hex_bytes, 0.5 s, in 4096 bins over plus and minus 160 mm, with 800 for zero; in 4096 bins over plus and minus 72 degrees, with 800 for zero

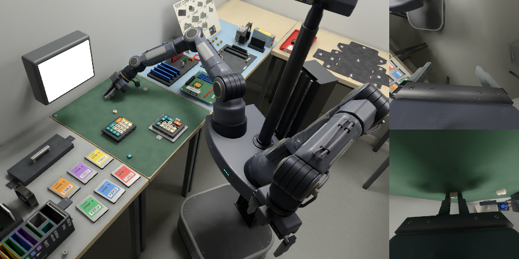R -326 1037 1205, -65 63 -43, 56 0 -83, 17. L 255 696 354, 0 100 0, 42 0 -91, 110. Base. Camera 1054, 8 71 70, 99 -11 0

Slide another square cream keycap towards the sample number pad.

809802804800800800B9D800800800800800800000800800800
